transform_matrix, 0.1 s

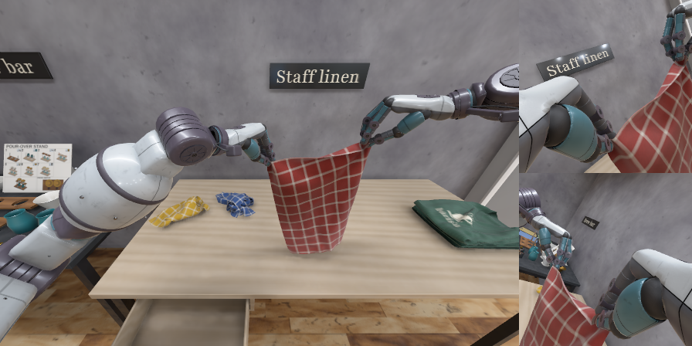R 679 -310 1322, 27 46 -85, 44 72 53, 0, tips 22 51 153, 30 65 155, 6 61 153. L 675 -23 1260, 35 -45 -82, -75 39 -53, 0, tips 21 -56 153, 31 -66 156, 6 -60 153. Base. Head 0 29. Camera 205 0 1474, 88 0 -48, 0 -100 0
right matrix: -0.857 0.440 0.270 0.679 0.516 0.722 0.461 -0.310 0.008 0.534 -0.846 1.322; gripper: 0.000; thumb: 0.022 0.051 0.153; index: 0.030 0.065 0.155; middle: 0.006 0.061 0.153
left matrix: -0.564 -0.748 0.350 0.675 -0.802 0.394 -0.449 -0.023 0.198 -0.533 -0.822 1.260; gripper: 0.000; thumb: 0.021 -0.056 0.153; index: 0.031 -0.066 0.156; middle: 0.006 -0.060 0.153
base: 0.000 0.000 0.000
head: -0.001 0.500

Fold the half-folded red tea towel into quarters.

right matrix: -0.793 0.508 0.336 0.677 0.609 0.660 0.440 -0.321 0.002 0.554 -0.833 1.310; thumb: 0.026 0.090 0.133; index: 0.028 0.037 0.141; middle: 0.007 0.050 0.147
left matrix: -0.570 -0.717 0.402 0.674 -0.814 0.426 -0.394 -0.030 0.111 -0.552 -0.827 1.276; thumb: 0.026 -0.092 0.134; index: 0.028 -0.036 0.141; middle: 0.007 -0.051 0.147
